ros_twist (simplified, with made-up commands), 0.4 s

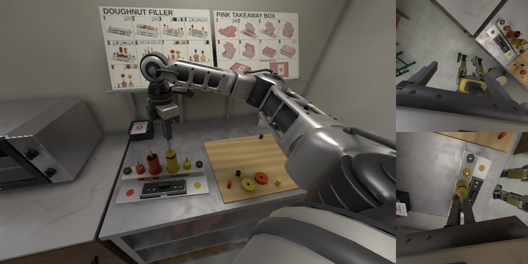R 452 -187 219, 0 0 -100, -100 2 0, 9. L 330 200 468, 0 0 -100, 0 -100 0, 110. Base. Head -38 36. Camera 109 -53 489, 64 -49 -59, -61 -79 0

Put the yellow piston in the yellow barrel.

right_twist: {linear: {x: -0.001, y: 0.001, z: -0.010}, angular: {x: 0.00, y: 0.00, z: 0.00}}
right_gripper: {position: 0.000}
left_twist: {linear: {x: 0.000, y: 0.000, z: 0.000}, angular: {x: 0.00, y: 0.00, z: 0.00}}
left_gripper: {position: 0.110}
cmd_vel: {linear: {x: 0.000, y: 0.000}, angular: {z: 0.000}}
head: {pan: 0.00, tilt: 0.00}
